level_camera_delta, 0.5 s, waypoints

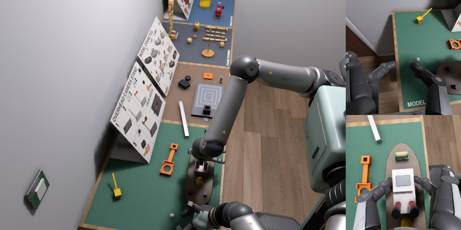R 144 1081 817, 11 85 51, 98 -3 -17, 42, tips 0 -31 144, 23 86 142, 0 29 147, -23 89 140. L 44 1043 491, -67 71 23, 34 1 94, 29, tips 0 24 144, 23 -100 132, 0 -23 146, -23 -102 130. Base. Camera 1188, 1 72 70, 100 -1 0

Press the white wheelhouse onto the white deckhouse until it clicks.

R501470499500500500514t500491500i500509494m500509500r500506496 L500500500500500500501t500500500i500497497m500499500r500501500 B500500500
